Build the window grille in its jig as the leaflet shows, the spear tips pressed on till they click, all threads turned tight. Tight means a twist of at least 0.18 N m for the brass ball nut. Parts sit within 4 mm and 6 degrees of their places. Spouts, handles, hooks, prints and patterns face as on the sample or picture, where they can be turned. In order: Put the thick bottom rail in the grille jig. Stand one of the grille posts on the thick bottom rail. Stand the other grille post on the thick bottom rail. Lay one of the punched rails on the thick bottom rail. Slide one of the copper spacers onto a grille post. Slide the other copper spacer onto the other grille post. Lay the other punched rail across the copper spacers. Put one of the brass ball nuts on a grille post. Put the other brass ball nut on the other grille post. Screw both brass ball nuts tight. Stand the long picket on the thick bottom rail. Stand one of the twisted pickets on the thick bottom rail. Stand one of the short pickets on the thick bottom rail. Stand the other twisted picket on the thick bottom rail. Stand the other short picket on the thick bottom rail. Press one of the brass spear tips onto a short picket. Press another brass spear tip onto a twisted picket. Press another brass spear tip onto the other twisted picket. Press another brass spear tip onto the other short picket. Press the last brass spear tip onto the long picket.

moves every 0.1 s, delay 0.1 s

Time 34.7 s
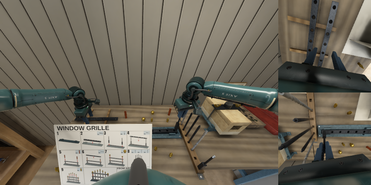C537 R559607335497600505403498476007e616541283 L418628344499600500500500400049e387538286

R500499501501499500500
hold
hold
hold
R500504500501499500500e500499500
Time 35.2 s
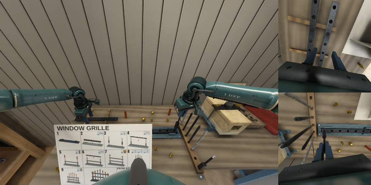C537 R559606335497600508403499474007e617541282 L418628344499600500500500400049e387538286

R499508500501499501500e501500499
R499509500e500501500
R500508500
R500509500
R500511500
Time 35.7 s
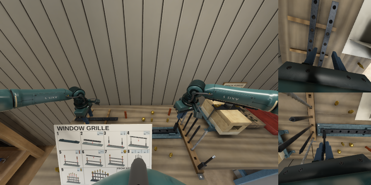C537 R559610335496600509404498474007e617542282 L418628344499600500500500400049e387538286

R500512500
R500510500
R500505500
hold
R500501500
hold
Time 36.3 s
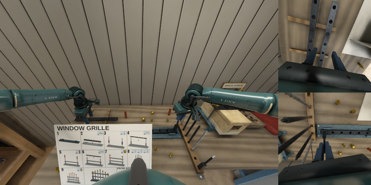C537 R559614335496600509404498474007e616544282 L418628344499600500500500400049e387538286

R500502500500500500513
R500501500
R500499500
hold
hold
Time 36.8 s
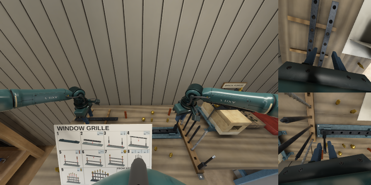C537 R559614335496600509404498474020e616544282 L418628344499600500500500400049e387538286

hold
R500493501
R500485500
R500474500
R500467498500501500508
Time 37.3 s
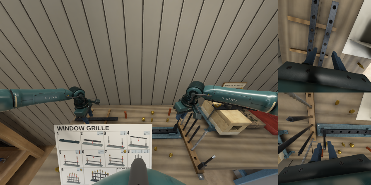C537 R559610335496600509404498474020e617542282 L418628344499600500500500400049e387538286

R502463489498503499500
R505463478494507499500
R508467466492510499500
R510472457491512499500
R512479451490512498500e515492477
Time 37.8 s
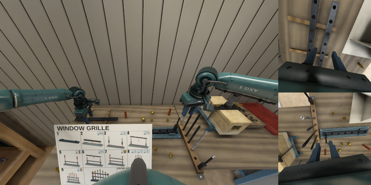C537 R561592324498600501401498484028e620536278 L418628344499600500500500400049e387538286

R514485449489513499500e516495473
R516494448490514500500e516499468
R518502449490514500500
R518513452491513500500 L500499500
R518522456492512501500
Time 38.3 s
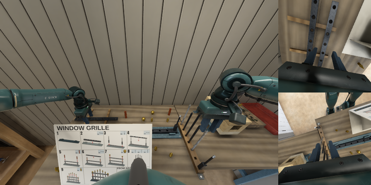C537 R569587298497599485400498508028e629535262 L418628344499600500500500400049e387538286

R516530466493511501500
R513531476494509501500
R507526487496506501500
R503518494498504500500
R501509499
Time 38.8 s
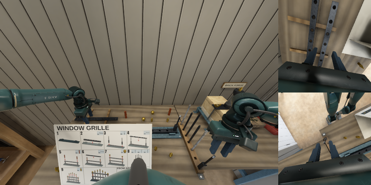C537 R575601285492597476403498524028e633540246 L417628344499600500500500400049e386538286

hold
hold
R500500500
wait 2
R500506499
R500513498
R500521498
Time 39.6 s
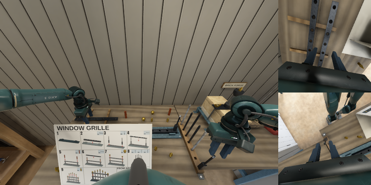C537 R576603284492597476403499525028e633541246 L418628344499600500500500400049e387538286

R500524499501500500500
R500521499
R500515500
R500508500
hold
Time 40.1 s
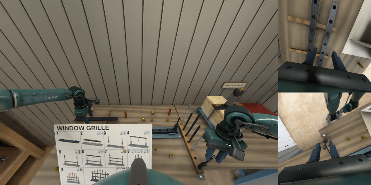C537 R576614284492597476403499526028e633542247 L417628344499600500500500400049e387538286

hold
R500499500500500500472
hold
hold
hold
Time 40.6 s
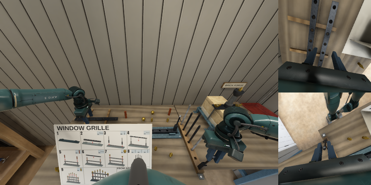C537 R576614284492597476403499525013e633542247 L418628344499600500500500400049e387538286

hold
hold
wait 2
R500493500
R500485500
R498474501
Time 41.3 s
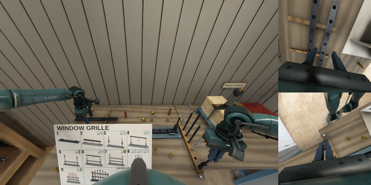C537 R576612284492597476403499525007e633542247 L417628344499600500500500400049e386538285

R495465503
R485461510
R474461517e491488533
R465465522e486484545
R461469524
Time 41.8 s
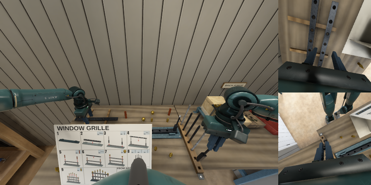C537 R568595289493597476403499525007e632540253 L417628344499600500500500400049e386539286

R459473524
R457476525
R455480526
R454484527
R453487527e462489540
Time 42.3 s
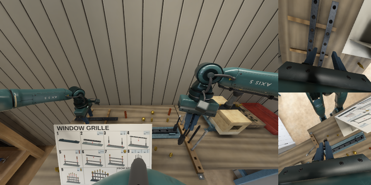C537 R545581302492597476403499525007e618531279 L417628344499600500500500400049e386538286

R453491526500499501500e457488537
R452495526
R452499526
R451503526500500500500
R452507526
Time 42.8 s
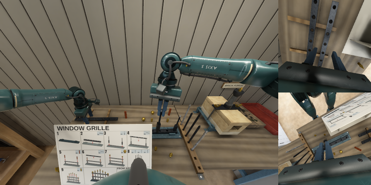C537 R520579315492596475403498524007e596527298 L417628344499600500500500400049e387538286

R452512525
R453517524
R455523522500500501500e452510512
R459527521
R465531518
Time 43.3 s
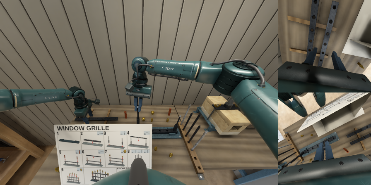C537 R495587328492596474403498524007e569531308 L418628344499600500500500400049e387538286

R472532514
R483527509
R493519505
R499510502
hold
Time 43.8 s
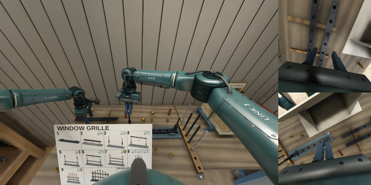C537 R485600333492596474403498524007e554539310 L418628344499600500500500400049e387538286

hold
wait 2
R501505500501500500500
R501512501501500499500
R501516501
R500515500
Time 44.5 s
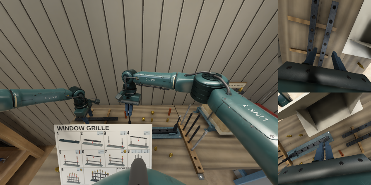C537 R485603333492597475403498524007e554541310 L417628344499600500500500400049e387538286

R500512500
R500509500
R500509500
R501512500
R501512500
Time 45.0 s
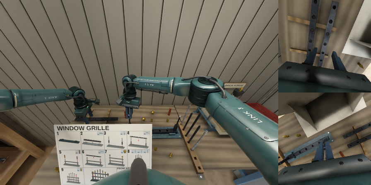C537 R485609333492597475403498524007e553544310 L418628344499600500500500400049e387538286

R501509500
hold
R501503500
hold
hold
R501502500501500499513
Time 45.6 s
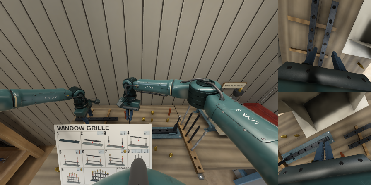C537 R485612333492596475403498524007e553546310 L417628344499600500500500400049e387538286

R501501500
R501501500500500500500
R500499500
hold
hold
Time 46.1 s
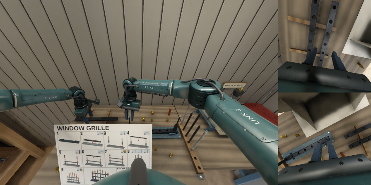C537 R485613333492597475403498524020e553546310 L418628344499600500500500400049e387538286

hold
hold
R500493500 L500508499
R500485500 L500517499
R501473501 L499529498
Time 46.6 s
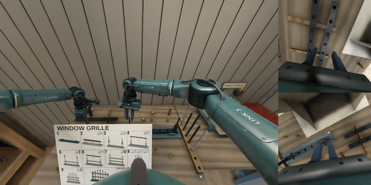C537 R485612333492597475403498524020e553545310 L417629344499600500500500400049e387539286

R504465503501500499518 L500536498
R515465509 L500540499
R528469517502500499500 L500537500
R540477524503500500500 L500529500
R545484526504500500500 L500519500500501500465
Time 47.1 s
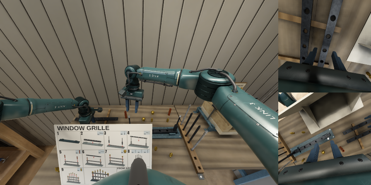C537 R491596337493597477403499524038e558537310 L417647344499600499500499400049e391548289

R548492527504500499500 L500509500
R549497528504500498500e525494496
R550503528504500498500e523496496
R549508528504500499500
R549514527504500499500
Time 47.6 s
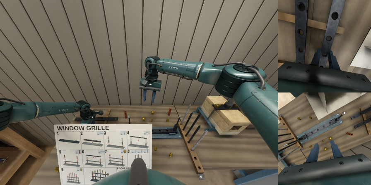C537 R516592351495599485403498524038e573533308 L417652343499600499499499400025e392551290

R548518526504500499500
R547521524504500499500
R545524523505500499500
R543529522505500498500
R540533521504500498500
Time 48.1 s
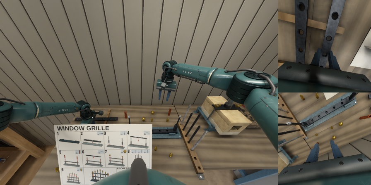C537 R541602365496600492403498524038e582538306 L417652343499600499499499400025e392551290

R537538519504500499500
R533542517504500499500
R526543514504500499500
R517541510
R509531505502500500500
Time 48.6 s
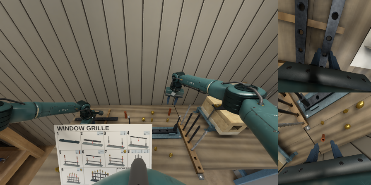C537 R560622374498600499403498524038e582549305 L417652343499600499499499400025e392551290

R504521502
R501510501
hold
hold
hold
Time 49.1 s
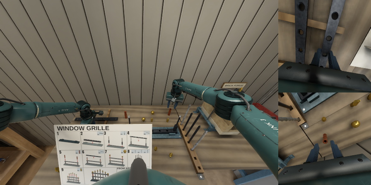C537 R562632376498600501403498524038e579555305 L417652343499600499499499400025e392551290

L500493500
L501483501
L504468503
L508456503
L517450505e496473498
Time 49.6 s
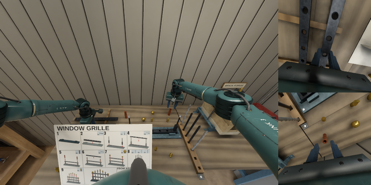C537 R562632376498600501403498524038e579555305 L418646344499600499499499400025e391548289

L525449505e502474502
L533452505e507477506
L538455503e511480509
L542459502e514480510
L544463500500499500500e518480512
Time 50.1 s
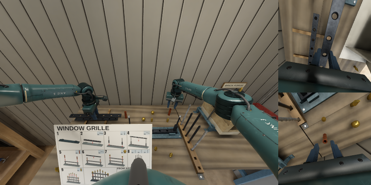C537 R562632376498600501403498524038e579555305 L432621346499600500499500400025e392536291

L547467498
L549469497
L551472494
L553475493
L554479492
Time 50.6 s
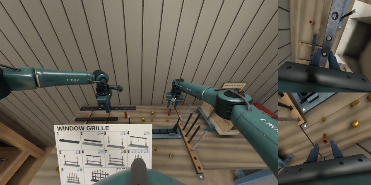C537 R562632376498600501403498524038e579555305 L456604345499600500500500400025e403527297

L554483491
L555486490e536491512
L555488489e540491511
L556491488e542495510
L556495487e543498508
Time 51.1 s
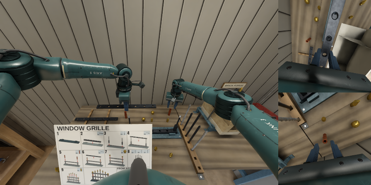C537 R562632376498600501403498524038e579555305 L485596340499600500500500400025e422522305

L556499486
L554502486
L550507486501500499500
L543511487
L529514491
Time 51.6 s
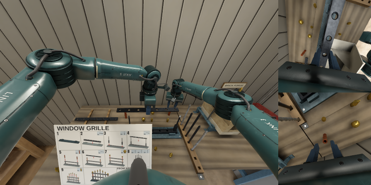C537 R562632376498600501403498524038e579555305 L514597333499600500501500400025e446524308

L516513495
L505507499
L501501500
hold
hold
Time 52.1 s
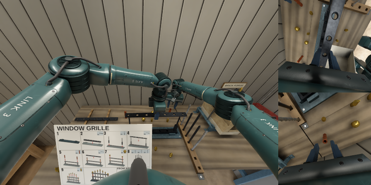C537 R562632376498600501403498524038e579555305 L522602331500600500501500400025e454528308

hold
L500502505
L500506510
L500511510
L500512507
L499510504
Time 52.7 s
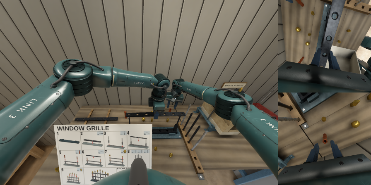C537 R562632376498600501403498524038e579555305 L522606334500600500500500400025e455530308

L499507501
L500507500
L500507500
L500504500
hold
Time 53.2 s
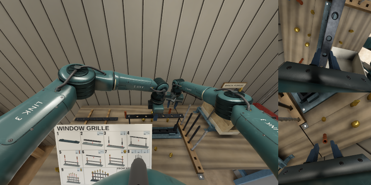C537 R562632376498600501403498524038e579555305 L522611335500600500500500400025e456533308

hold
L500504500
L500511500
L500520500
L500526500
L500530500
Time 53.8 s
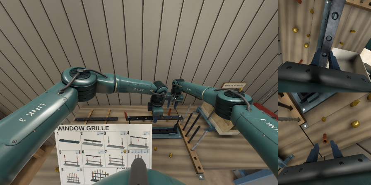C537 R562632376498600501403498524038e579555305 L522616335500600500500500400025e456537308

L500530500
L500526500
L500520499
L500512500
L500507500
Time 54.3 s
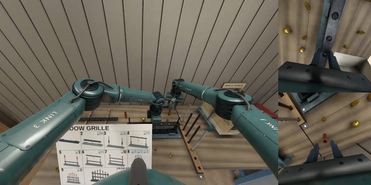C537 R562632376498600501403498524038e579555305 L522630335500600500500500400025e459546307

L500503500
hold
hold
L500502500500500499512
L500501500
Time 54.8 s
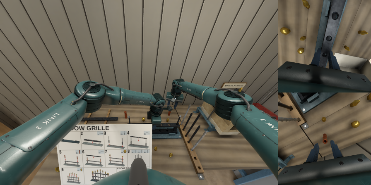C537 R562632376498600501403498524038e579555305 L522632335499600500500500400025e460547307

hold
hold
hold
hold
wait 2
L500494500
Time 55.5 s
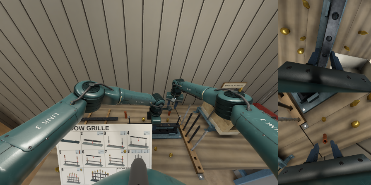C537 R562632376498600501403498524038e579555305 L522632335500600501500501400037e459547307

L500486500
L497476500
L491469501
L479468505e478475504
R500501500 L466471509e467475503
